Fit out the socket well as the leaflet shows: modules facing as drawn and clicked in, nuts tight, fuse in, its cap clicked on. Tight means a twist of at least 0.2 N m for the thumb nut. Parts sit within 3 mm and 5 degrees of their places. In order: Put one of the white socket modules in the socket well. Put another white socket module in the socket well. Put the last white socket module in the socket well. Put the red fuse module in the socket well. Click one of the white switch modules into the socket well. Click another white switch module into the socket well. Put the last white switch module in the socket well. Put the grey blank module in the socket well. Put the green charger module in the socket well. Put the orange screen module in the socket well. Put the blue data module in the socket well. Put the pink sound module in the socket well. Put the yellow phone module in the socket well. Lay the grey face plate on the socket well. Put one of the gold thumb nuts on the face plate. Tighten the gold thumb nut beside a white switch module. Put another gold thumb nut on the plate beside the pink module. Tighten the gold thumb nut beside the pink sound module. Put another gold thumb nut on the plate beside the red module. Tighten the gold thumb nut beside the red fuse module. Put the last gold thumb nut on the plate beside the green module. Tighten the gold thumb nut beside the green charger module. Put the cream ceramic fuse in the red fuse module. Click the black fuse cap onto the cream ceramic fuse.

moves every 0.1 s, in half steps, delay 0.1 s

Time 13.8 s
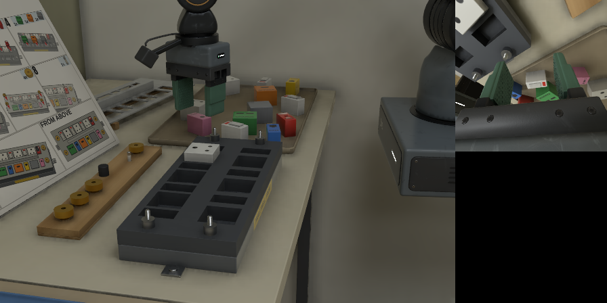C521 R489571499500600500426500567056e558474507

R492500602502584500500
R494500604500582500500
R494500604500582500500
R494500602502584500500
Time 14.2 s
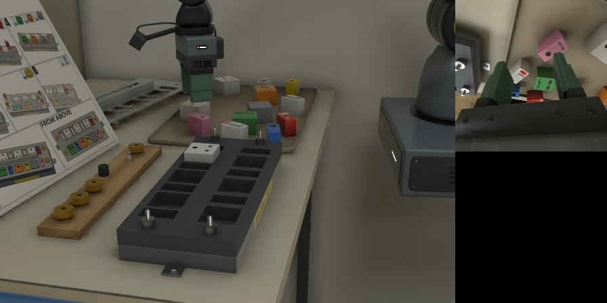C521 R487571521500600500479500598056e557474516

R494504602502576500500
R494510600500562500500
R495524578500542500500
R495536546502522500500
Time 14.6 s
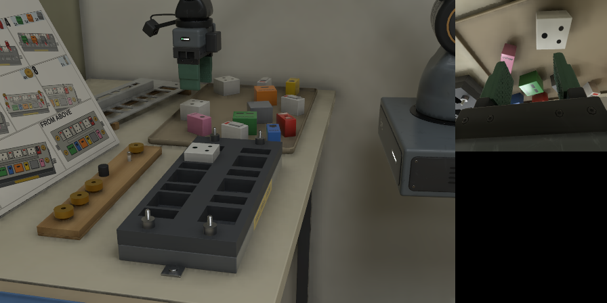C521 R485572543500600499535501594056e555477525

R497538520
R500530508
R502516502
hold
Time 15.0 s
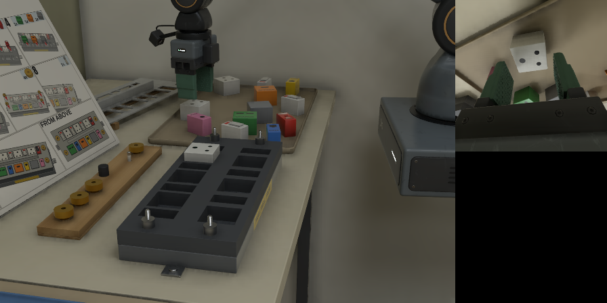C521 R485579550500600500544500590056e551481529

hold
R496512500
R492524500
R494526500
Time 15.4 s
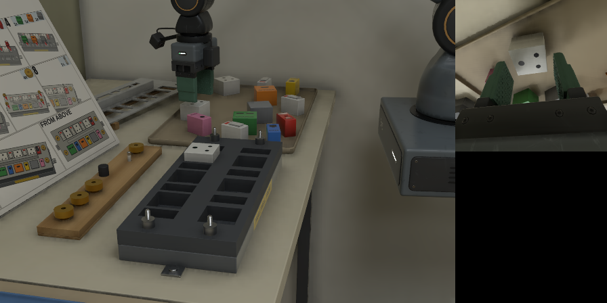C521 R485581550500600500544500590056e550482529

R498520500
R500512500
hold
hold
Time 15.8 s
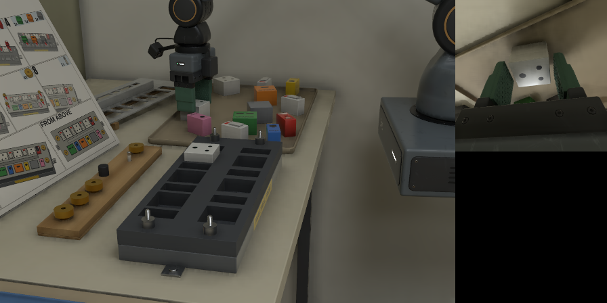C521 R484585550500600500544500590056e548484530

R502500500500500500460
R500500500500500500460
R500500500500500500460
hold
R500500500500500500460
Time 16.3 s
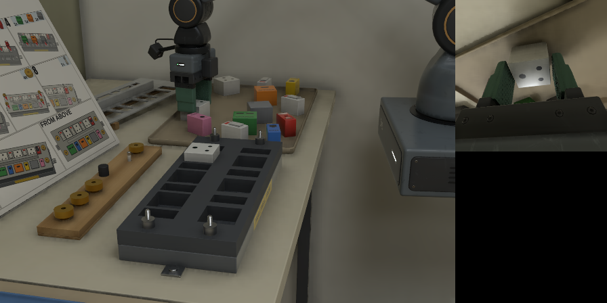C521 R484586550500600500544500590048e548484530

R500500500500500500460
R500500500500500500490
R500500500500500500490
R500500500500500500490
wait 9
R500478500
R500454498
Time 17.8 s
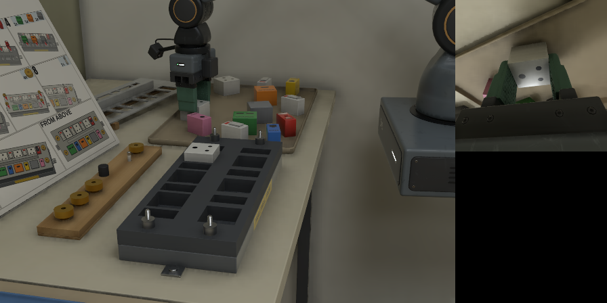C521 R484585550500600500544500590044e548484530

R500430492500502500500
R499418480500504500500
R497434448500510500500
R497460418500516498500
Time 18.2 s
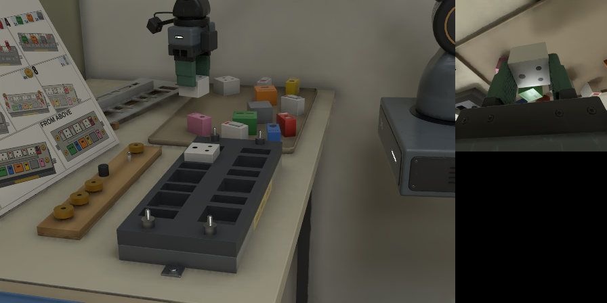C521 R484570547499600501546500589044e554478527

R498484400500526498500
R498494396498534500500
R496500396498538500500
R496500396500540500500
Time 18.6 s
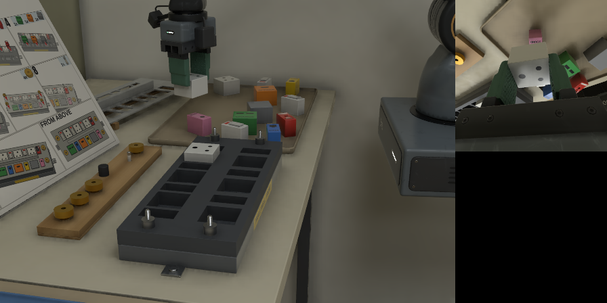C521 R484567525500600500564500577044e556475518

R496500396500540500500
R498500396498540500500
R498502396498540500500
R496500396500540500500
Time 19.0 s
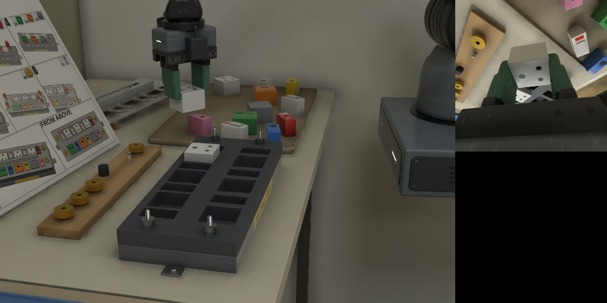C521 R483567502500600500584500555044e556475510

R496500396500542500500
R496500396500542500500
R498500396500540500500
R496500396498540500500
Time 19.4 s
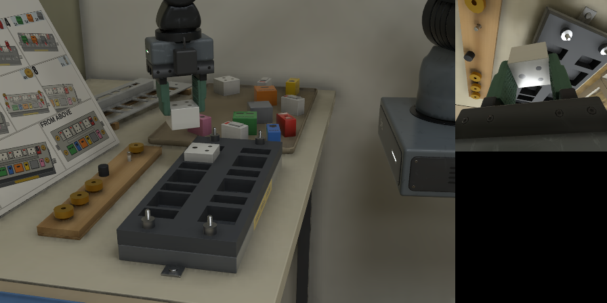C521 R483567479500600501596500527044e555477500

R496500396498540500500
R496500396500540500500
R498500396500538500500
R498500396500536500500
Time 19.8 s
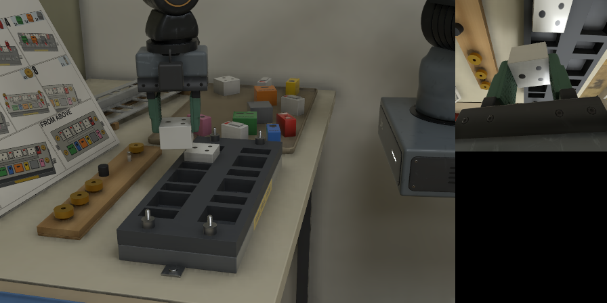C521 R482567457500600501600500497044e552482490

R496502398500528500500
R496506404500518502500
R498518430498510502500
R499528456
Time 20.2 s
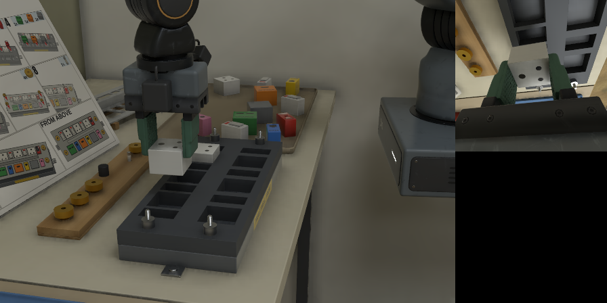C521 R482568435500600501598500479044e550491479

R499530480
R498524492500500500500
R500512500
hold
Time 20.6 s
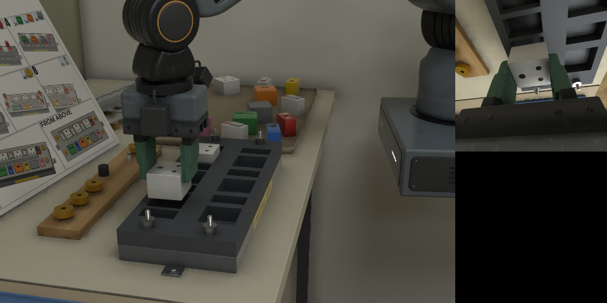C521 R482574431500600500598500478044e548496476

hold
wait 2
R498504500
R496508502500502500500
R496512502
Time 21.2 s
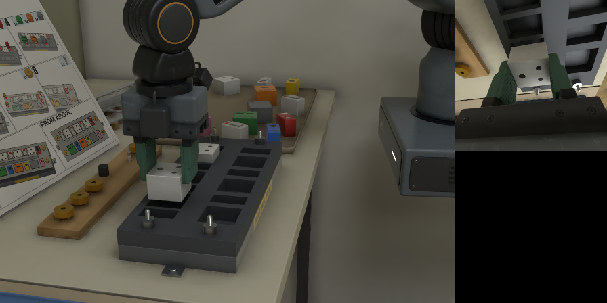C521 R481574431500600500598500478044e548496475

R498510502
R500510500
R500510500
R500510500
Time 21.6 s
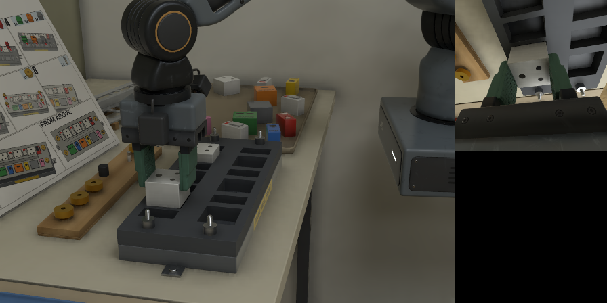C521 R481576431500600500597500477044e547497475

R500510500
R500510500
R500512500
R500516500
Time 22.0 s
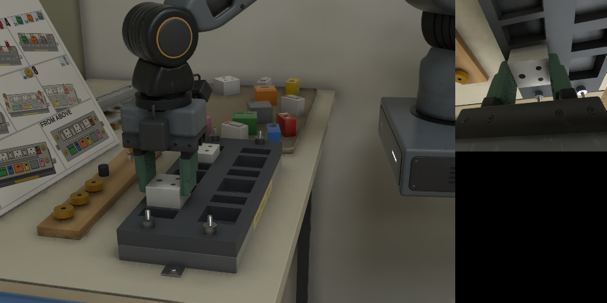C521 R481578431500600500597500477044e547498475

R500516500
R500514500
R500516500
R500520500
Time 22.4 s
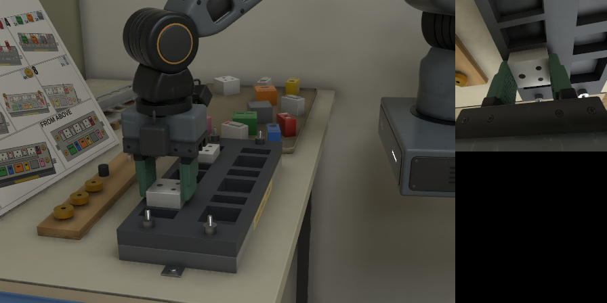C521 R481580431500600500597500477044e547499475

R500522500
hold
R500510500
R500506500
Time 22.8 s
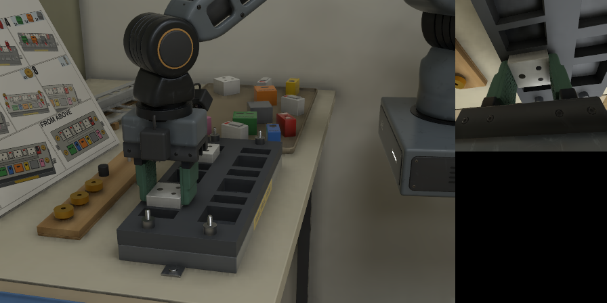C521 R481581431499600500597501477044e546499475

R500500500
R500498500
hold
hold
R500498500500500498512
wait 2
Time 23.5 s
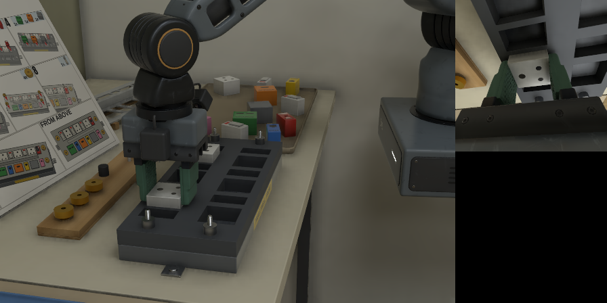C521 R481581431500600500597500477044e546499475

hold
hold
hold
R500490502
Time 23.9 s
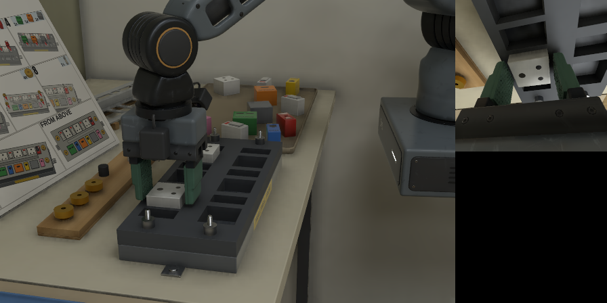C521 R481581431500600500597500477056e546499475

R500468502
R503454520
R507458555
R509470587500502500500
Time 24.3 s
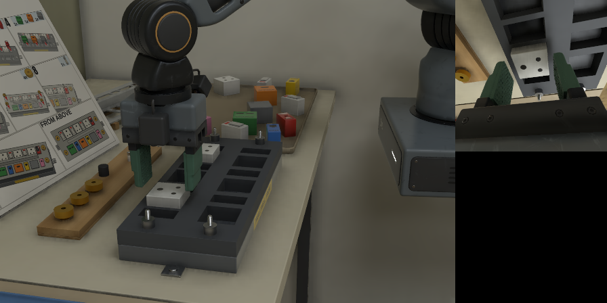C521 R481575433500600500597500477056e548496476

R512484601500506500500
R514496607500508500500
R513500609500512500500
R513500611500514500500
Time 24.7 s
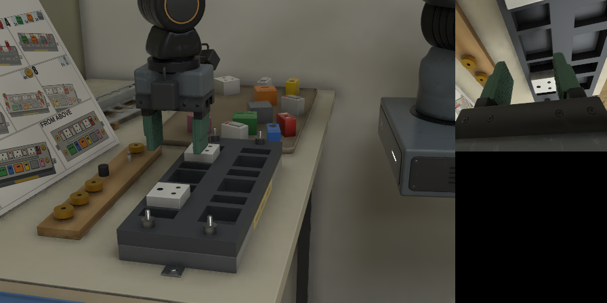C521 R483571453500600500596500474056e552484487

R513500611502516500500
R513500609502516500500
R513500609500518498500
R513500609500518498500
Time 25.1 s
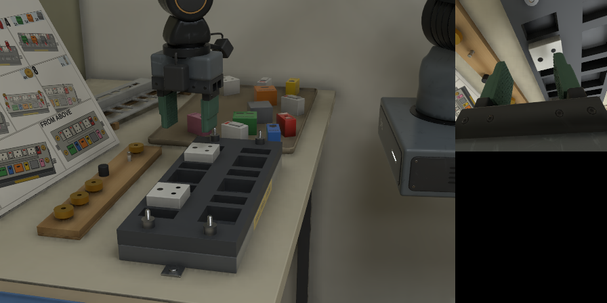C521 R486571477500600500593500463056e555477498

R511500609502518500500
R511498609502518500500
R513500611500518500500
R511500611500518500500
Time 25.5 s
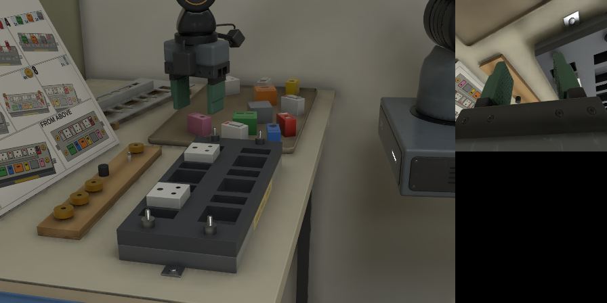C521 R489571501500600500587500450056e558473508

R511500609502518500500
R511500609502516500500
R513500609502516500500
R513500609500518500500
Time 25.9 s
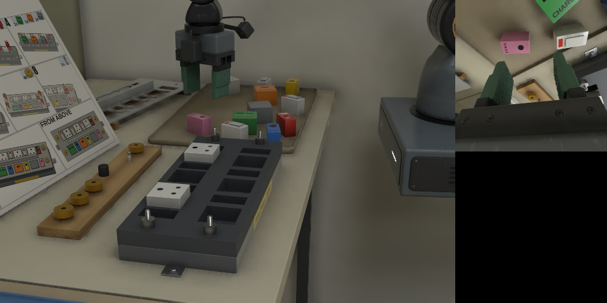C521 R491571525500600500580500440056e560472517

R511500609500518500500
R511500609502518498500
R511500611502518500500
R511500609500516500500
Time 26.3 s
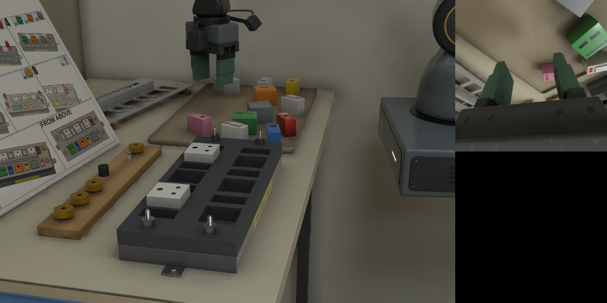C521 R494571549500600500571500429056e560473527

R513500609500516500500
R511500609502516500500
R511500609502514500500
R511502609502512500500
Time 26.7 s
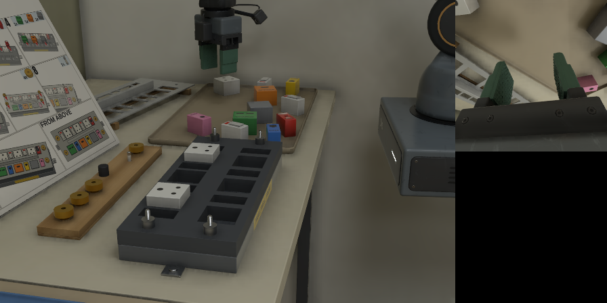C521 R497571573500600500561500421056e559477537

R513506609500510500500
R510514593
R506530562502502500500
R504538532
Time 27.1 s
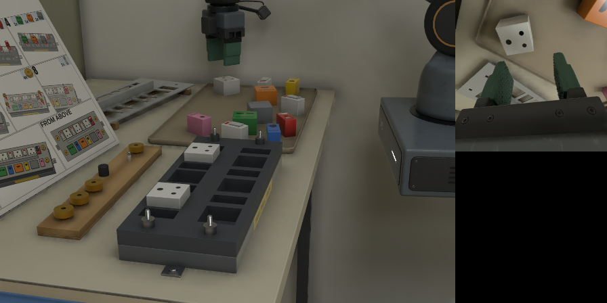C521 R499573595500600499556499417056e558484549

R501534512
R500522504
hold
R500502500
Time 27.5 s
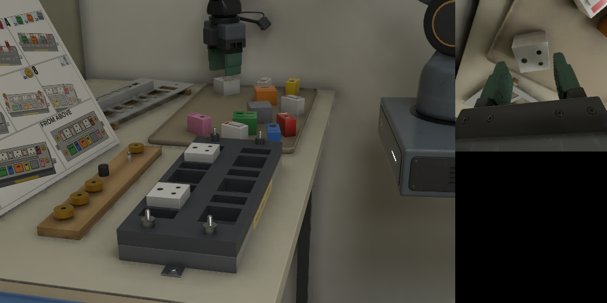C521 R500579600500600500555500417056e556488552

hold
hold
R502512500
R506524498
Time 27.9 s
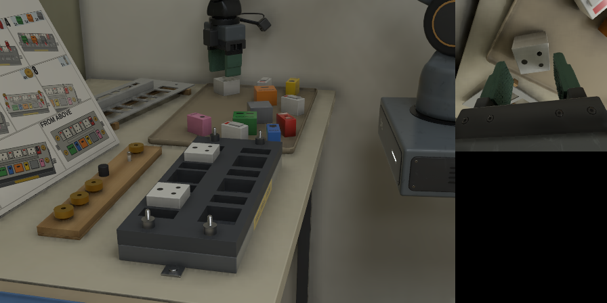C521 R500580600500600500555500417056e556488552

R504528498
R502522500
R500512500
hold
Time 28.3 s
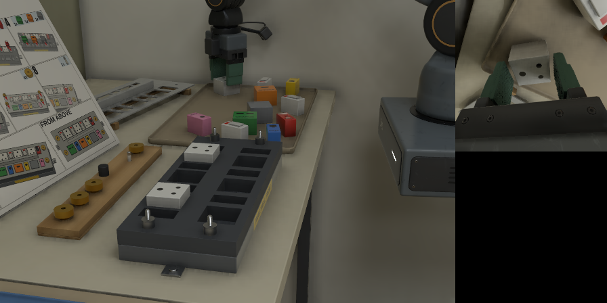C521 R500585600500600500556500417056e555490553

hold
R500500500500500500460
R500500500500500500460
R500500500500502500460
R500500500500502500460
R500500500500500500460
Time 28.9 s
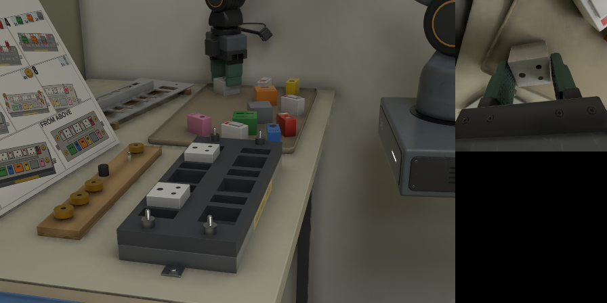C521 R500585600500600500555500417045e555490553

R500500500500500500490
R500500500500500500490
R500500500500500500490
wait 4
R500478500
R500452498
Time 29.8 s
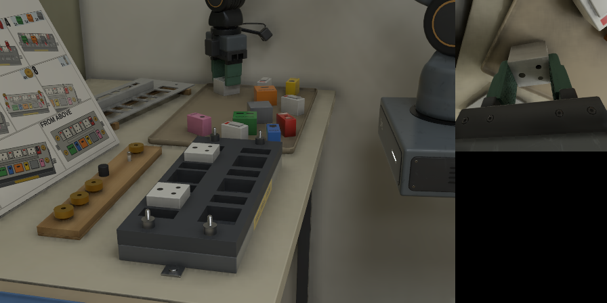C521 R500585600500600500555500416044e555490553

R499424490500498500500
R496414474
R493434442500496500500
R491466409498492498500
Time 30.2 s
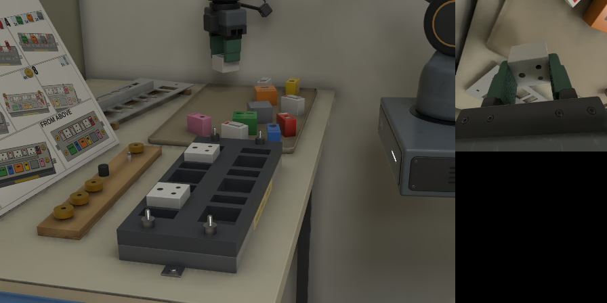C521 R500569596500600501556501417044e559484549

R488488393498488498500
R489496391500486500500
R489500391500484500500
R489500389498482500500
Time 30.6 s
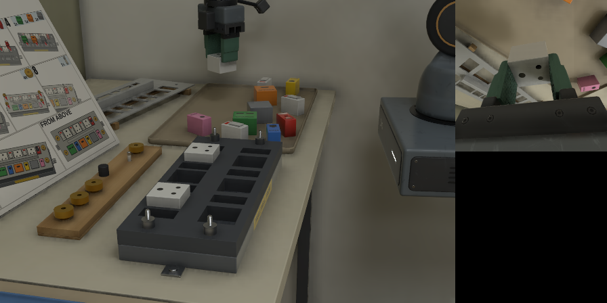C521 R498566573500600501563500423044e561476537

R489500391498480500500
R489500391500480500500
R489500391500480500500
R489500389498480500500
